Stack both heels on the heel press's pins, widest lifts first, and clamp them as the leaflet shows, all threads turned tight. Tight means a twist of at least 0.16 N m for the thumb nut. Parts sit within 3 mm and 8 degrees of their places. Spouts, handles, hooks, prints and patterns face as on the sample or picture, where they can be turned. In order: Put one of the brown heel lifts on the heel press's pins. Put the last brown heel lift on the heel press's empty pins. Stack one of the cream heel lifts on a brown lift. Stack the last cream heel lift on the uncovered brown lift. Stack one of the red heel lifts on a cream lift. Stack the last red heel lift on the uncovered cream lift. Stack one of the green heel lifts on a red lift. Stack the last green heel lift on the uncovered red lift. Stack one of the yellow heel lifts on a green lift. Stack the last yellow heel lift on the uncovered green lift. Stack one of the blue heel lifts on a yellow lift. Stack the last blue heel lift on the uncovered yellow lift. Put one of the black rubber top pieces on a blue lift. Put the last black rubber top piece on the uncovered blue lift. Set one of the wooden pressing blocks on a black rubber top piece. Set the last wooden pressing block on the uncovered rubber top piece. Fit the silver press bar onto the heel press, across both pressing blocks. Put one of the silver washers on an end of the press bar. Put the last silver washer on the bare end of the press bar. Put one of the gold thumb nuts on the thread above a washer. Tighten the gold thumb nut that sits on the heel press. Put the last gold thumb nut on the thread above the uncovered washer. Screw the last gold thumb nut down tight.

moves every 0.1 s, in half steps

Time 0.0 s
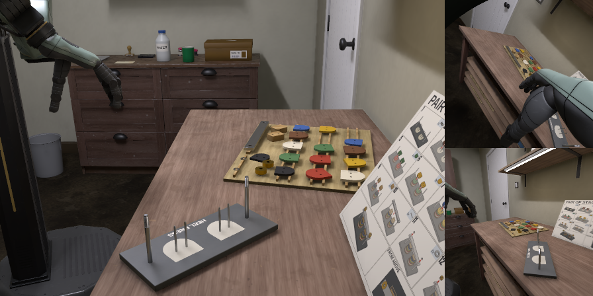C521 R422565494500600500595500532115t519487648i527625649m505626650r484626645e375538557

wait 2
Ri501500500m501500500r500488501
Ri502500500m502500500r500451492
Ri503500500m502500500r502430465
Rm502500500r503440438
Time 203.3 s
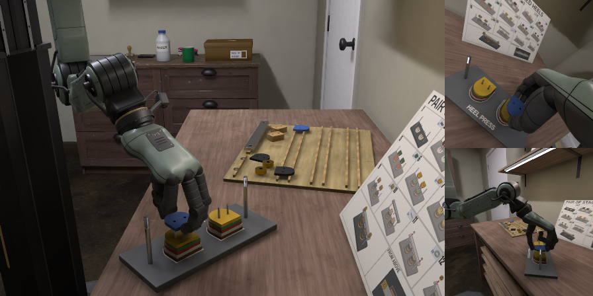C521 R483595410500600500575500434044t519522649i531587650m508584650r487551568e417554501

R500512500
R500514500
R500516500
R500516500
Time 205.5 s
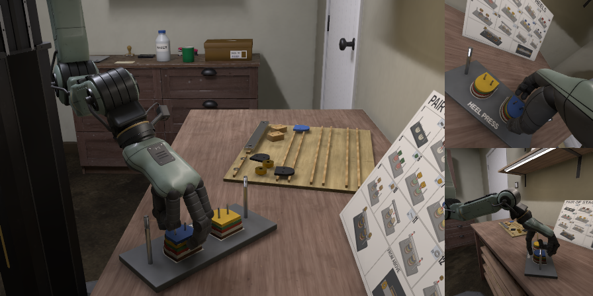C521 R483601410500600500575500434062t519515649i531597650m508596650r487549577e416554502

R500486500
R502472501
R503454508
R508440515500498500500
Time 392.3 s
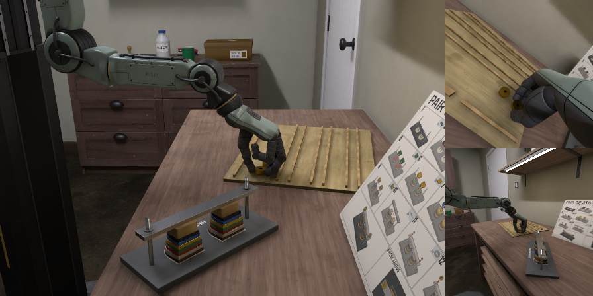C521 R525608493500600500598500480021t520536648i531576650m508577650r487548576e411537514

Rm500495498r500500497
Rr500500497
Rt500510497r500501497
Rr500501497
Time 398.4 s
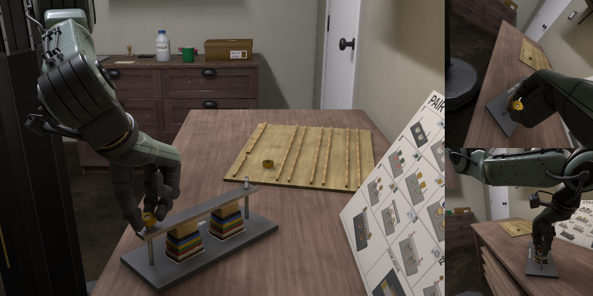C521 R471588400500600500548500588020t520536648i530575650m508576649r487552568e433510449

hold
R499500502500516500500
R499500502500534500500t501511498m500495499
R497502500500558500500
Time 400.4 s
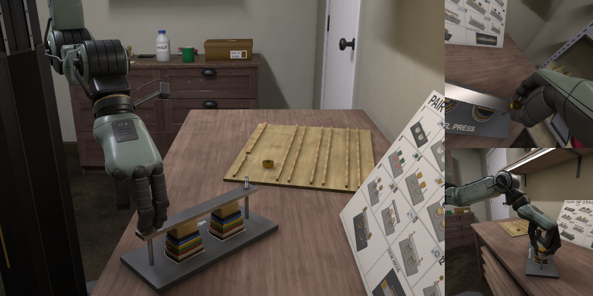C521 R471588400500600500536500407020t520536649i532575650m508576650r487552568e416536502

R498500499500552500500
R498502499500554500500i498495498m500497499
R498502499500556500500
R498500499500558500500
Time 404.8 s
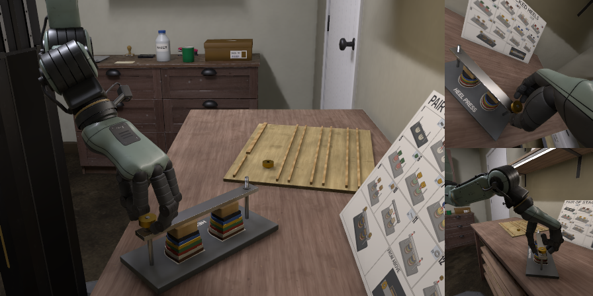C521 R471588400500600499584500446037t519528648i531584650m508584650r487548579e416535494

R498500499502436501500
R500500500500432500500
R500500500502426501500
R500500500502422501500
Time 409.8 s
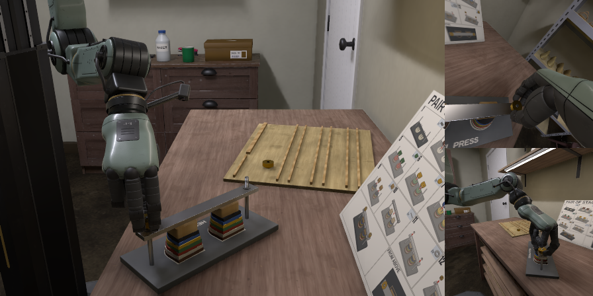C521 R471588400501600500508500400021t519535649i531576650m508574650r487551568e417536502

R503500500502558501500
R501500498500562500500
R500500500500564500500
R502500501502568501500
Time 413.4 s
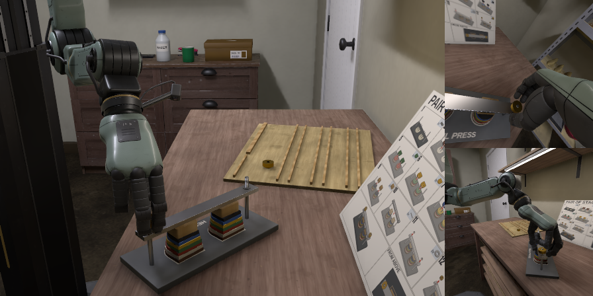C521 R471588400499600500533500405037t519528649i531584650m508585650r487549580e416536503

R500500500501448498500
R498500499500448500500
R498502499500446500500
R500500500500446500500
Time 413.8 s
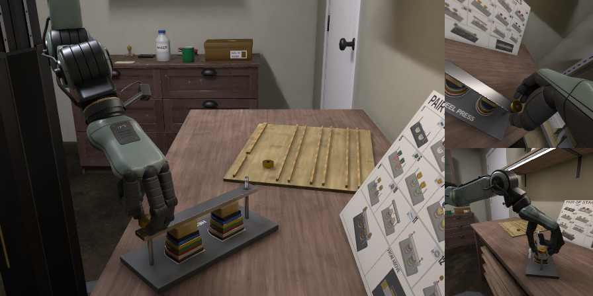C521 R471588400500600499568500427037t519528649i531584650m508585650r487549580e416536499

R500500500500446500500
R498500499502442501500
R500500500503436500500
R500500500503434500500
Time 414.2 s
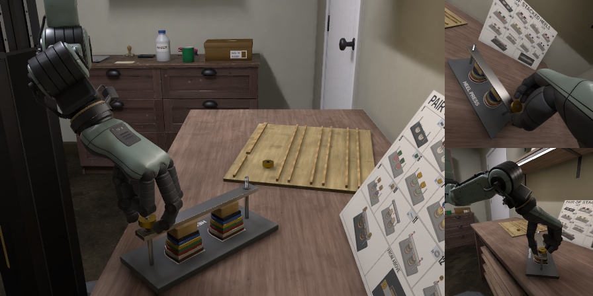C521 R471588400500600500593500464037t519528649i531584650m508585650r487549580e417533489

R498500499502428501500
R500500500500422500500
R500500500500420500500
R500500500502416501500
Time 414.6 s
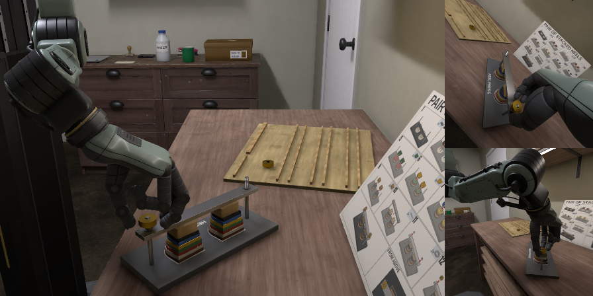C521 R471589400501600499598500522037t519528649i531584650m508585650r487549580e421527472

R500500500503414503500
R500500500502414501500
R500500500502414501500
R500498500500424503500
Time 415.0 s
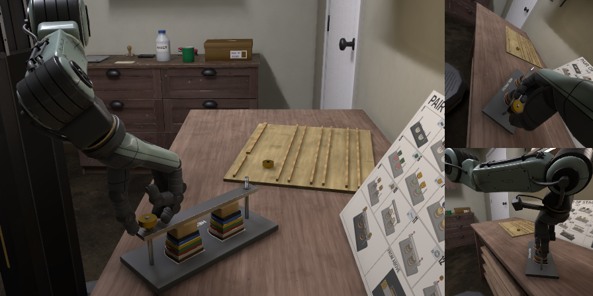C521 R471589400501600500564499577037t519528649i531584650m508585650r487549580e429515453

R502496501500444503500
R500498503500466503500
R499500502500486503500
hold
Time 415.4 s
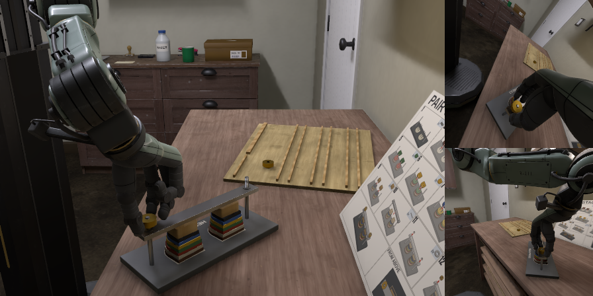C521 R471588400501600500539500592037t519528649i531584650m508585650r487549580e435508447

hold
hold
Rt500503500i500498500m500497500
Rt500505500i500496500m500495500
hold
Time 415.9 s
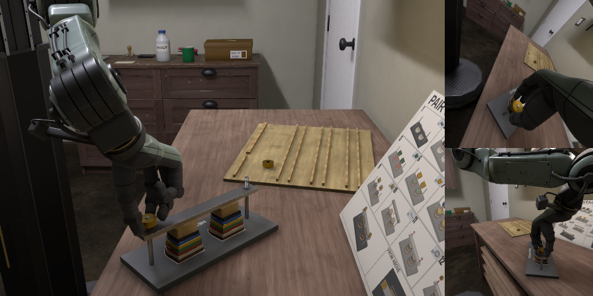C521 R471589400500600500539500592032t519530649i531582650m508582650r487549580e435508447

Rt500504500i500496500m500495500
Rt500504500i500496500m500495500
Rt500504500i500496500m500495500
Rt500499500i500496500m500495500
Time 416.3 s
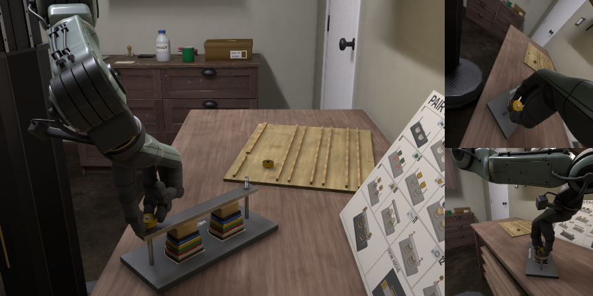C521 R471589400500600500539500592024t519534649i531577650m508577650r487549580e435508447

Ri500496500m501500500
Ri500496500m500501499
Rt500502499i500501500m500498499
Rt501507499i500499499m500496499r500500499
Rt501510498i499497499m500494499r500500496
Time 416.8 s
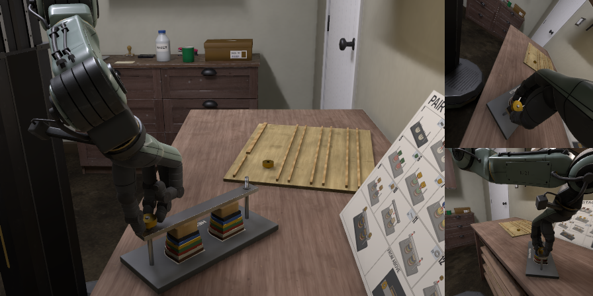C521 R471589400500600500539500592024t519533649i531575650m508576650r487549580e435508447

R500498500500510500500
R500500500500532500500i499496499r500500496
R500500500500556500500r500500497
R500500500498574499500t500509498m499494498r500500497
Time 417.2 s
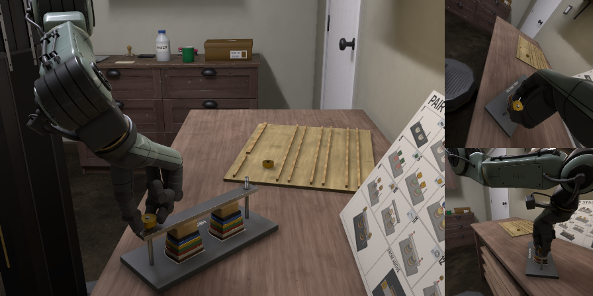C521 R471589400499600500560500580021t520534649i530574650m508576650r487549574e431513452

R500500500498584499500t500510498i500495499r500501497
R500500500500586500500t501511497m499493497r500501497
R500500500500586500500m500493497r500501497
R500500500498586499500r500501497
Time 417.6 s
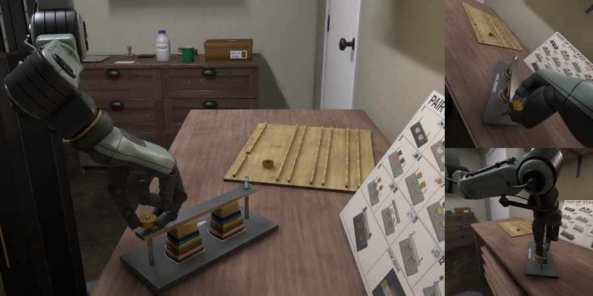C521 R471589400499600501596501527021t519535648i531574650m508575650r487550571e422526469

R500500500498584499500r500501497
R500500500498580499500
R500500500498572499500
R500500500499568502500
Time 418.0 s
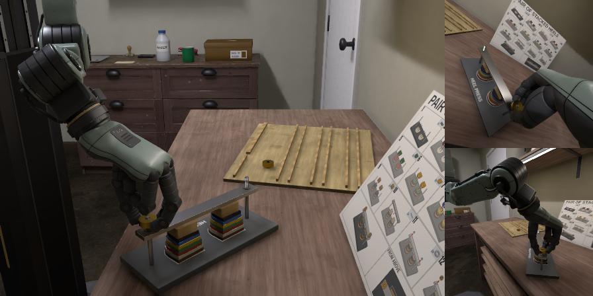C521 R471589400500600500594500466021t519535648i531574650m508575650r487551568e417533488

R500500500499564502500
R499498502498560499500r500501499
R499498502498556499500
R500500500500554500500
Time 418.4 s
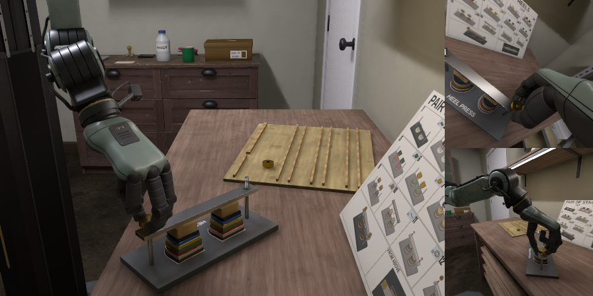C521 R471589400500600500568500427021t520535648i531574650m508575650r487551567e416536499

R500498500500554500500
R500498500499554502500
R500498500499554502500
R500498500500554500500
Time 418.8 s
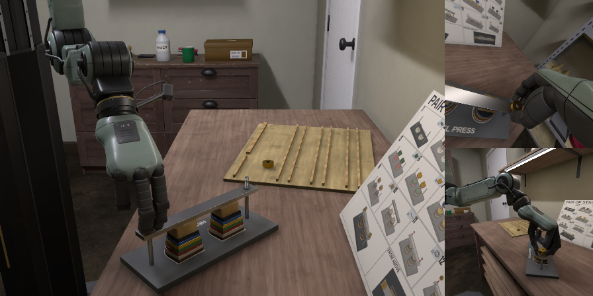C521 R471589400500600500533500406021t520535648i531574650m508575650r487552567e416536503

R500498500500554500500
R500498500500554500500
R500498500500556500500
R500498500502560501500
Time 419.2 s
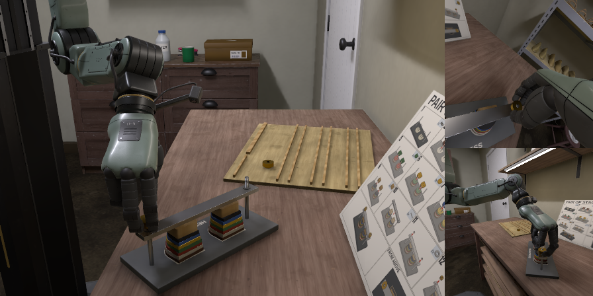C521 R471589400500600500491500400021t519535648i531574650m508575650r487552567e419536501

R500498500502564501500
R500498500500568500500
R500498500500572500500
R500498500502574501500
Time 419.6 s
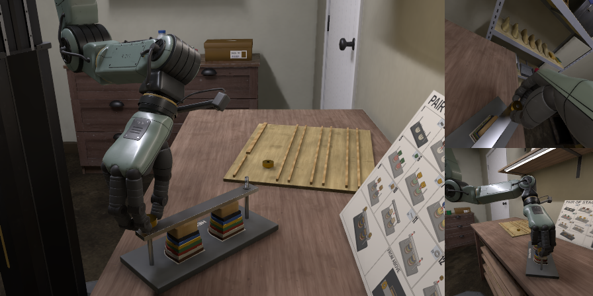C521 R471589400500600499442500418021t519535648i531574650m508575650r487552567e428533493

R500500500502578501500
R500500500501582498500
R500498500501584498500
R500498500503582500500
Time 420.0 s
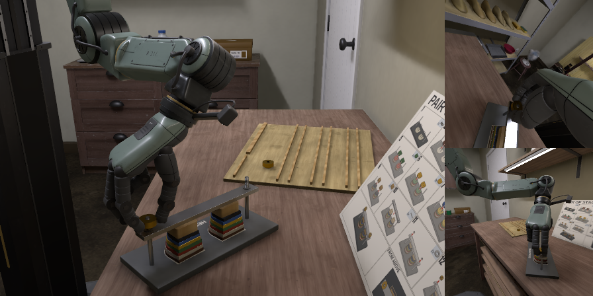C521 R471589400501600499408500460021t519535648i531574650m508575650r487552567e441525479

R500498500503574500500
R500498500503556500500
R500498500503538500500
R500498500501518498500
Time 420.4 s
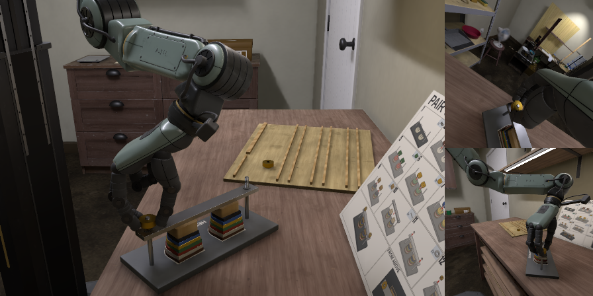C521 R471589400499600500401499512021t519535648i531574650m508575650r487552567e449516466

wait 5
R502498501
Rt501510498m500492497
hold
hold
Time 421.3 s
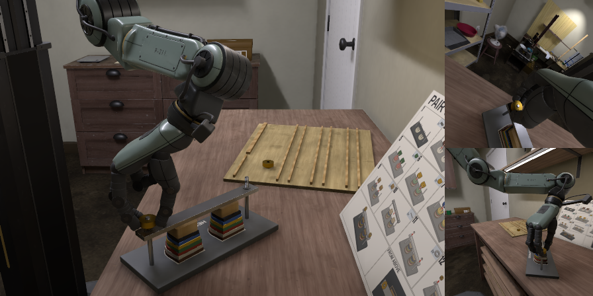C521 R471589400500600500401500513021t519535649i531574650m509575650r487552567e449516466

R502498501500498500500t501507499i499497499m499495498
R502498501500490500500t500502500i500499500m500499500
R502498501500472500500t500499500i500501500m500501500
R502500501500452500500
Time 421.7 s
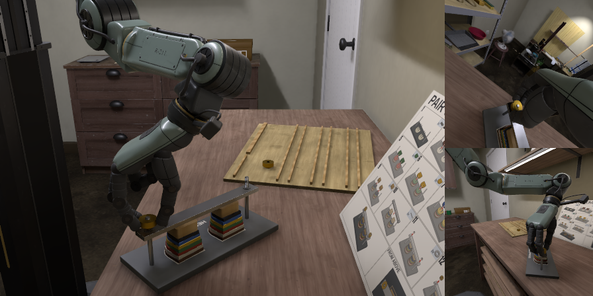C521 R471589400500600500400500498024t520533649i532576650m509577650r487552567e448518469

R500500500500434500500t499499499i500500499m500501499
R499500502500422500500t500499500i500500499
R499500502498418499500t500496500i500503500m500504500
R499502502498416499500t500494500i499509500m500508500r500498505
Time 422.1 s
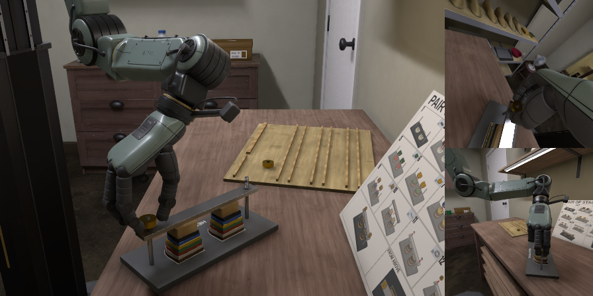C521 R471588400500600501419501442028t519531649i532578650m509580650r487552567e438528483

R500502500497416500500m500508500r500498506
R500500500497422500500t500498500i499505500m500504500r500499506
R499500502498426499500r500499507
R499502502498428499500i500499500m500499500r500499506
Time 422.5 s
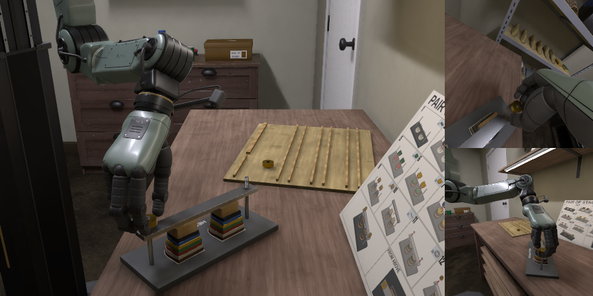C521 R471588400500600500466500406038t519528649i530585650m509585650r487549576e425534496

R497502500498436499500r500499505
R498502499498442499500
R500502500500444500500
R500500500501446498500r500500501
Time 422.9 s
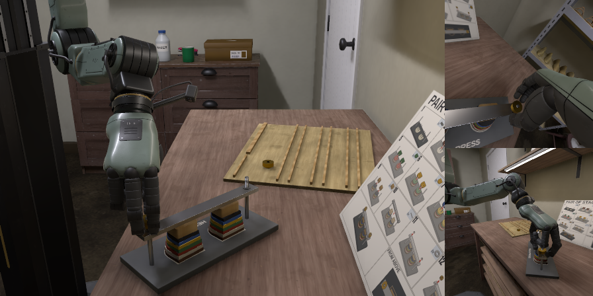C521 R471588400499600500512500401037t519528649i531584650m509585650r487548579e418536502

R500500500500446497500
R498500499498448499500
R497502500500448500500
R499502502501448498500
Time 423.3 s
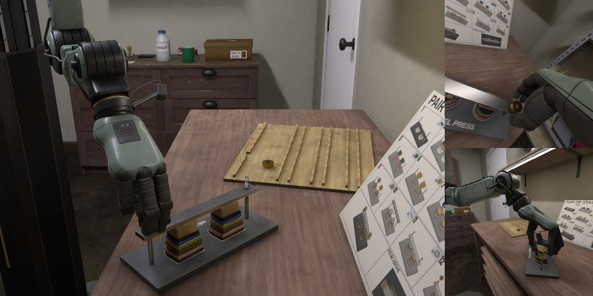C521 R471588400499600500546500411037t519528649i531584650m509585650r487548580e416536502

R500500500501448498500
R501500498500446500500
R500500500500446500500
R500500500500444500500
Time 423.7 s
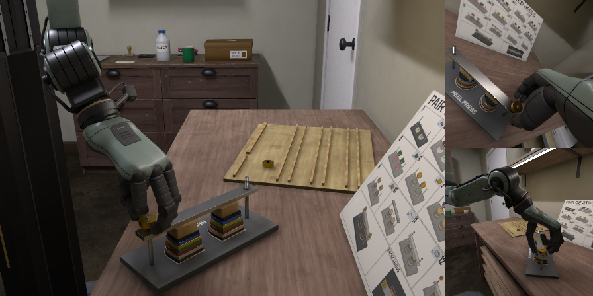C521 R471589400500600500581500441037t519528649i531584650m509585650r487549580e416535496

R498500499500440500500
R498500499502436501500
R500500500502432501500
R500500500502426501500
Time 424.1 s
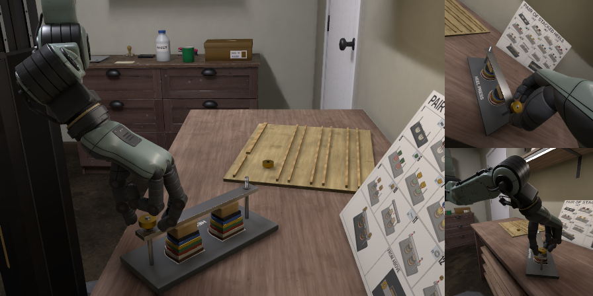C521 R471589400500600499599500489037t519528649i531584650m509585650r487549580e418532484

R500500500502420501500
R498500499502418501500
R500500500502416501500
R500500500502414501500
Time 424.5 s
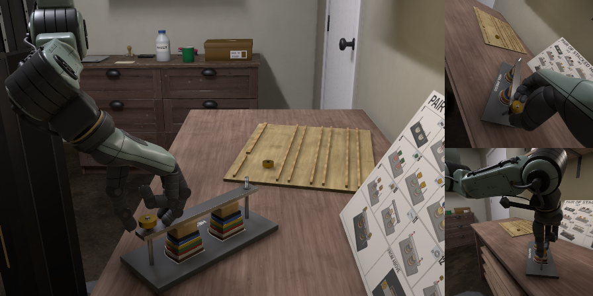C521 R471589400501600499586500551037t519528649i531584650m509585650r487549580e423523465

R500500500502414501500
R500500500502416501500
R499498502502432504500
R500498503502452504500
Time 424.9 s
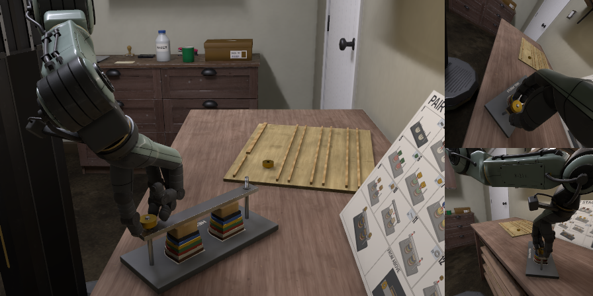C521 R471589400501600500546500589037t519528649i531584650m509585650r487549580e432511449

R500498503500474503500
hold
hold
R500500500500500500500
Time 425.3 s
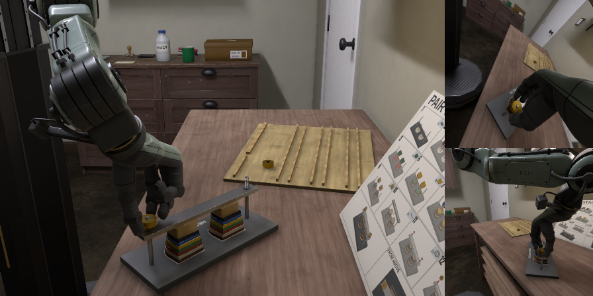C521 R471588400500600500539500592037t519528649i531584650m509585650r487549580e435508447

hold
Rt500501500i500499500m500499500
Rt500504500i500496500m500495500
Rt500505500i500495500
Rt500505500i500495500m500495500
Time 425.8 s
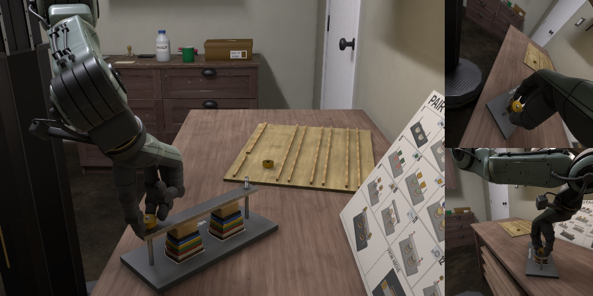C521 R471588400500600500539500592029t519532649i531580650m509580650r487549580e435508447

Rt500504500i500495500m500495500
Rt500504500i500495500m500495500
R500500500t500499500i500495500m500495500
Ri500499500m500495500
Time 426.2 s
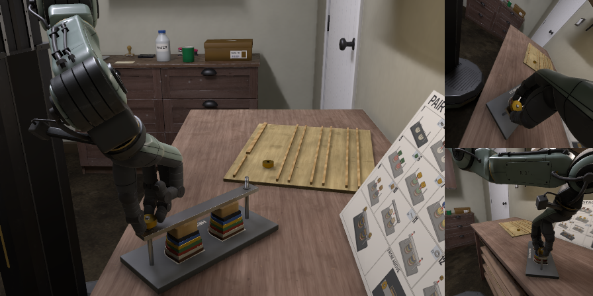C521 R471588400500600500539500592023t519533649i531576650m509575650r487549580e435508447

Rt500502500i500499500m500499500
Rt501507499i499497499m499498499r500500499
Rt501510498i499495499m499497498r500500496
Rt501508498
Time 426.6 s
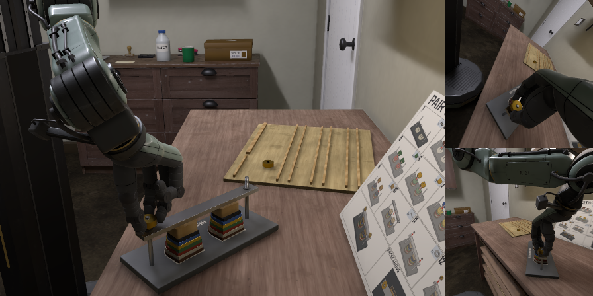C521 R471588400500600500539500592021t519534649i531575650m508574650r487549577e435508447

R500500500500502500500t501508498r500500496
R500500500500518500500i499495498r500500497
R500500500500542500500r500500497
R500500500500564500500r500500497
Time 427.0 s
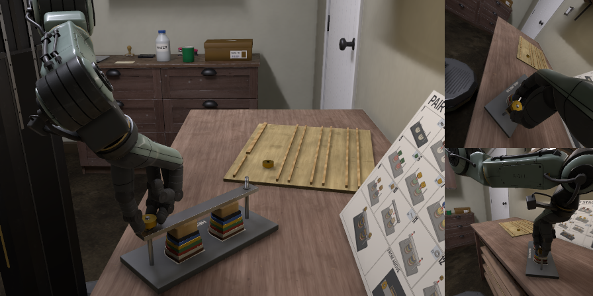C521 R471589400500600500558500581021t519535649i531576650m508574649r487549573e432511450

R500500500500580500500t501509498m500497499r500501497
R499500502498586499500t501510498i499494499m500496499r500501497
R499500502498586499500t501511497i499493498m500496498r500501497
R499500502498586499500r500501497
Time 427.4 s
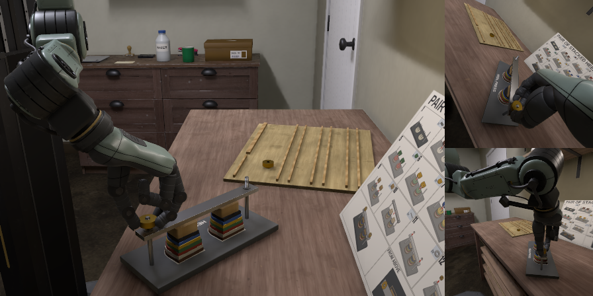C521 R471589400500600500596500528020t518535648i531575650m508574649r487550570e423524466

R500500500498586499500
R500500500498582499500
R500500503498576499500r500501499
R502500501499572502500
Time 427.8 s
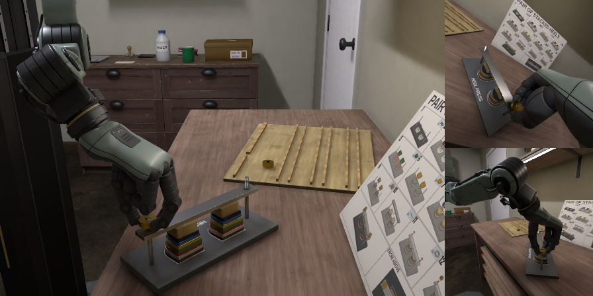C521 R471589400500600501595500468020t517535648i531575650m508574649r487551568e418533485

R500500500499568502500
R500498500497562500500
R500498500497558500500
R500500500499556502500
